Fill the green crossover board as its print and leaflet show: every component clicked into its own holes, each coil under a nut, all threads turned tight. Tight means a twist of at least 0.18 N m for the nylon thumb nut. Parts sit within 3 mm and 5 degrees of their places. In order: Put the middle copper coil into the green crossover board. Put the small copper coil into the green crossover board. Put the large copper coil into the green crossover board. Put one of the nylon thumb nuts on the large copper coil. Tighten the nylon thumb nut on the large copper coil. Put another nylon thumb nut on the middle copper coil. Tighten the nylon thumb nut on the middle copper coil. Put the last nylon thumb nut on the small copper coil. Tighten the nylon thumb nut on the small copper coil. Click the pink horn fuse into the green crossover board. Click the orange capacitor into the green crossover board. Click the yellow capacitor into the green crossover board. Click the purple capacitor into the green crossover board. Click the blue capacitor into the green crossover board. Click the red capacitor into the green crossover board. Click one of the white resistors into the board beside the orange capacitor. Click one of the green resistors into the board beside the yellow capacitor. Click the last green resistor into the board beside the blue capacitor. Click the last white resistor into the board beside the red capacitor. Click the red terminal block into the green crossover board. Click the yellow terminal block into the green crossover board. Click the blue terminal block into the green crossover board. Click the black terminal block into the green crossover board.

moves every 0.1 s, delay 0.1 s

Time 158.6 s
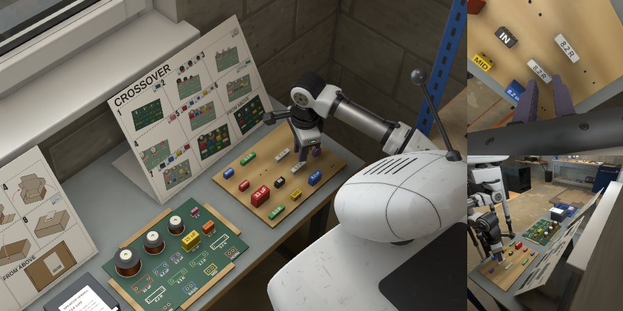C551 R542842522500600500464500593021e611798468

R526504523500469500500
R516507514501480500500
R508509507501490500500
R502508502
R500505500500499499500
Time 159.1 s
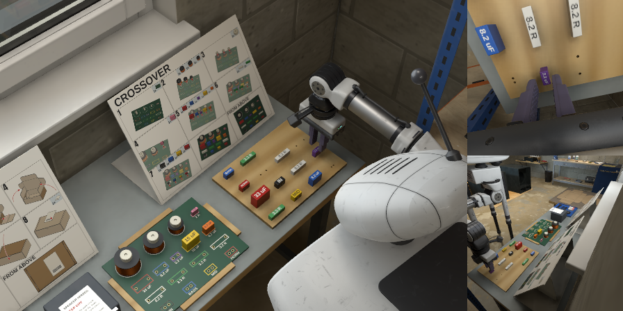C551 R551845531500600500430500571021e612801466

R500502500
hold
hold
hold
R499507500
R499513500
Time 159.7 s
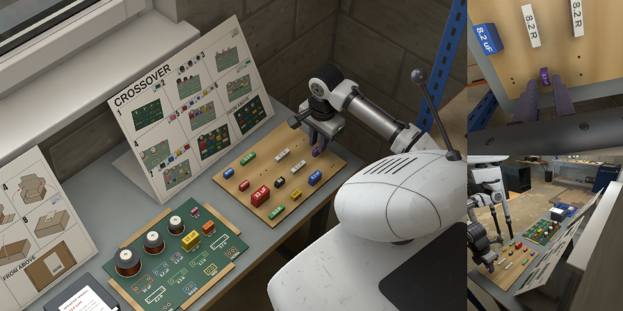C551 R551846531501600500430501571021e612801466

R499515499
R500512500
R500508500
hold
hold
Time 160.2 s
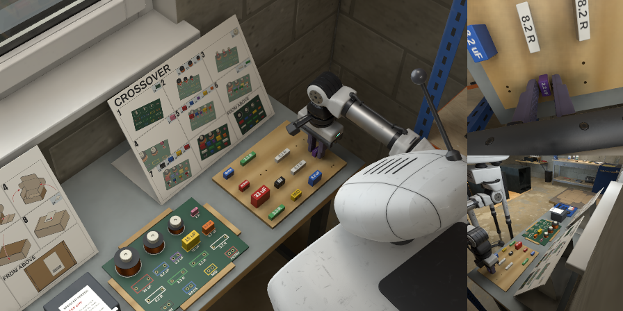C551 R551852531501600500430501571021e612805466

R501499500500500500479
hold
R500500500
hold
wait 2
R500498500
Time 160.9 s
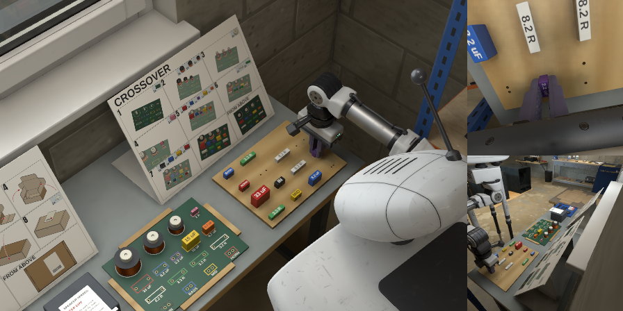C551 R551852531501600500430501571011e612805466

R499489499
R496478497
R487473489e499484502
R477475480
R467483471e498476502
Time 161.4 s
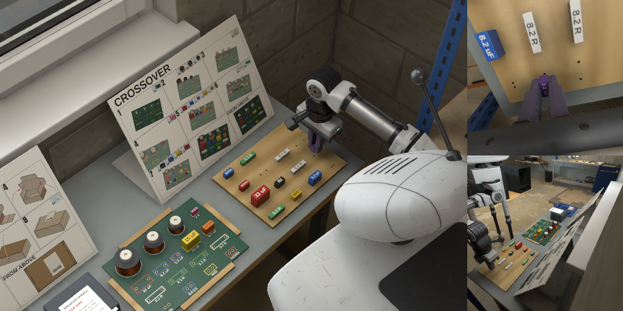C551 R550846530501600500430501571011e612801467

R461492466500500501500e495478504
R458498463e492490507
R457501463e486499512
R457499464e484498514
R458500463e479496516
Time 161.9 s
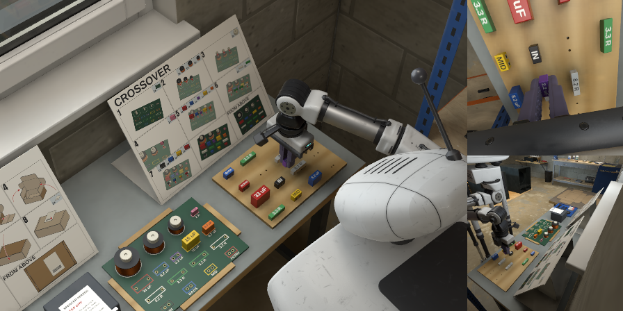C551 R529840511501600501430500571011e608793470

R458500463e477497517
R458500463e474496518
R458500463e469495519
R458500463e467495519
R458500463e462495519
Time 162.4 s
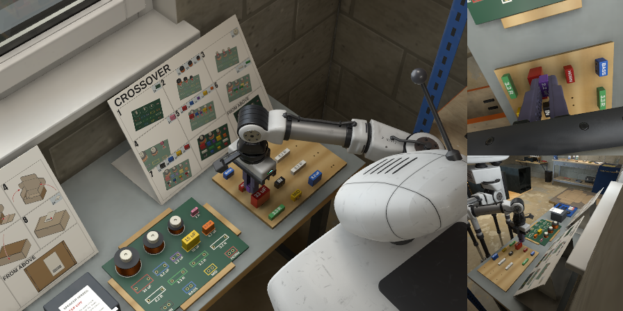C551 R507840492501600501430500571011e595791479

R458500463e459494518
R458500463499500500500e454494517
R458500462e451495515
R458500463e451497513
R459501464e448495509
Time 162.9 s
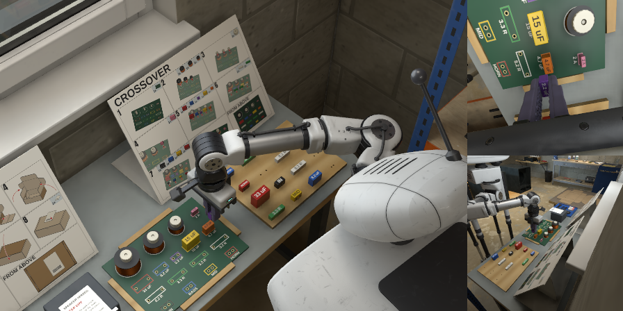C551 R487840474501600500430501571011e572788489

R463503468e453496506
R469505473e460498503
R478510481
R486514488
R494517494
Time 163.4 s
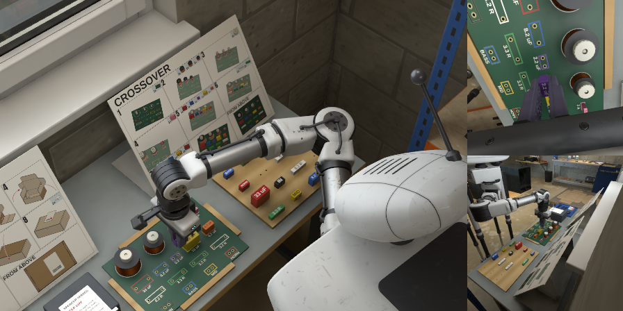C551 R467842457501600500430501571011e549786492

R498519498
R500515500
R500509500
hold
hold
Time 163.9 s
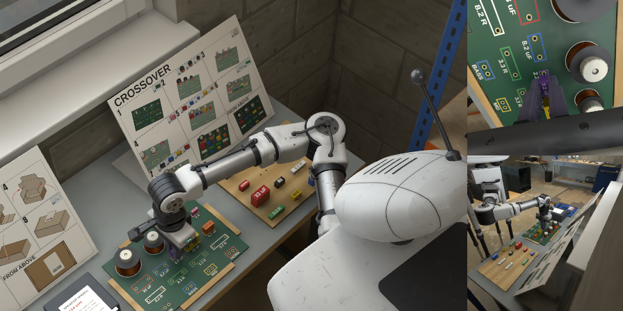C551 R465850455501600500430501571011e546791492

hold
R501502501
R501504501
R500505500
R500506500
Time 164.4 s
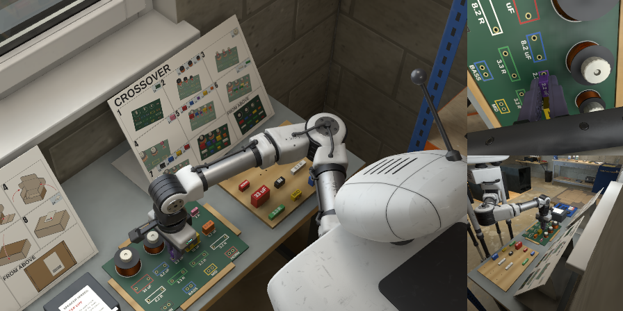C551 R465851455501600500430501571011e547791492

R500509500
R500511500
R500512500
R500514500
R501511501e501502500
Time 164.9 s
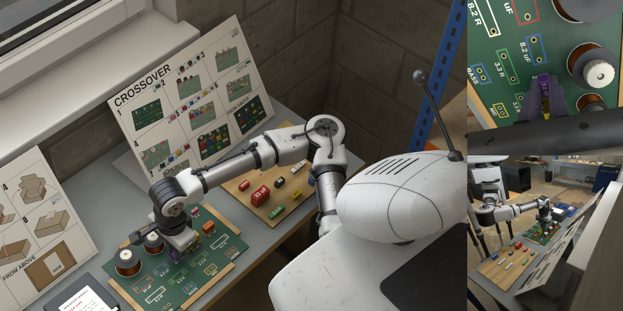C551 R465853455501600501430500571011e546793492

R501508501e502499500
R501503500
R501499500
R501498500
hold
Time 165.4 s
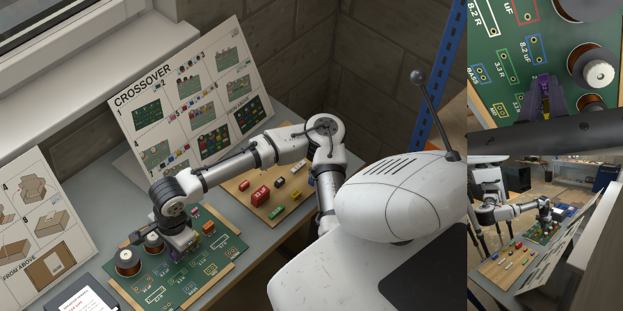C551 R465853455501600500430500571011e547792492

hold
R500497500500500500510
R500497500500500500508
hold
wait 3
R501495501500500500506
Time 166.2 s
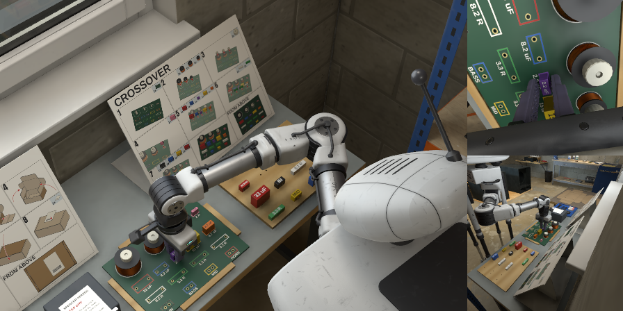C551 R465852455501600500430500571019e547791492

R502484501
R509476505
R519473512
R530478520e540490497
R539487526e549495494
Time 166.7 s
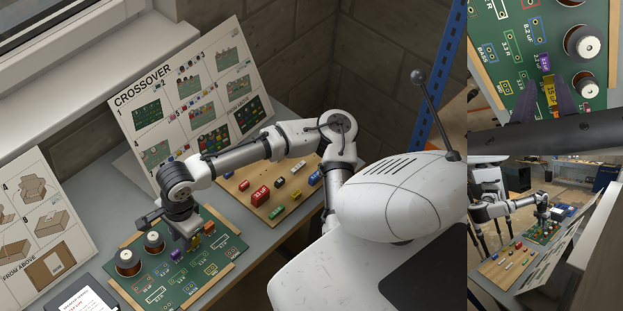C551 R469844458501600501430500571025e552788492

R544495529e555502491
R546499530e555506487
R547500530e554508484
R546500529e552508481
R546500529e547507478
